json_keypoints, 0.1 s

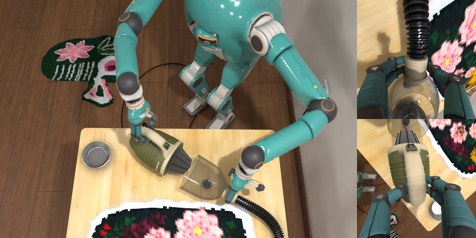R 608 173 179, 9 37 -92, 97 18 17, 16, tips 0 -17 144, 12 18 146, -12 16 146. L 531 517 72, 33 6 -94, 91 25 34, 34, tips 0 24 145, 12 -27 146, -12 -27 146. Camera 878 610 1354, -30 -31 -90, -72 70 0
{"right": {"points": [597.4, 128.5, 289.5, 590.5, 169.8, 175.6, 625.9, 176.4, 181.7], "thumb": [0.0, -16.6, 143.7], "index": [11.5, 17.9, 146.2], "middle": [-11.5, 16.1, 145.7]}, "left": {"points": [491.4, 508.8, 185.4, 555.8, 523.4, 81.6, 506.4, 509.7, 63.3], "thumb": [0.0, 24.5, 144.7], "index": [11.5, -27.0, 145.8], "middle": [-11.5, -27.0, 146.2]}}

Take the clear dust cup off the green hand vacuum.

{"right": {"points": [596.7, 127.9, 292.6, 596.9, 170.5, 179.8, 617.9, 174.4, 183.4], "thumb": [0.0, 8.2, 131.0], "index": [11.5, -3.7, 137.1], "middle": [-11.5, -2.4, 137.6]}, "left": {"points": [497.5, 541.5, 180.8, 556.8, 549.1, 74.9, 520.9, 538.5, 61.5], "thumb": [0.0, -2.9, 132.7], "index": [11.5, -4.0, 138.8], "middle": [-11.5, -3.5, 138.7]}}
